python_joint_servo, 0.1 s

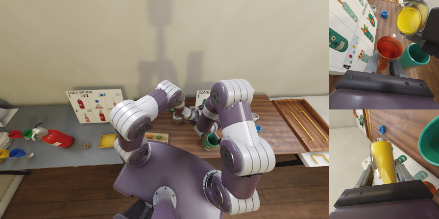R joints -30 34 23 129 69 -63 -86, 420 -199 223, 64 -59 -49, -39 30 -87, 60. L joints -21 16 71 74 -63 -44 -160, 427 -95 164, 28 -77 -58, -94 -35 0, 33. Torso joints 854. Base. Camera 7 26 856, 49 21 -84, 38 -92 0
right.servo_j([-0.517, 0.595, 0.401, 2.249, 1.213, -1.096, -1.503])
right.gripper.move(0.060)
left.servo_j([-0.359, 0.288, 1.247, 1.285, -1.093, -0.770, -2.786])
left.gripper.move(0.033)
torso.move(0.854)
base.move(0.000, 0.000, 0.000)

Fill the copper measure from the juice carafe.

right.servo_j([-0.537, 0.608, 0.392, 2.242, 1.256, -1.123, -1.546])
right.gripper.move(0.049)
left.servo_j([-0.358, 0.287, 1.248, 1.285, -1.093, -0.771, -2.787])
left.gripper.move(0.024)
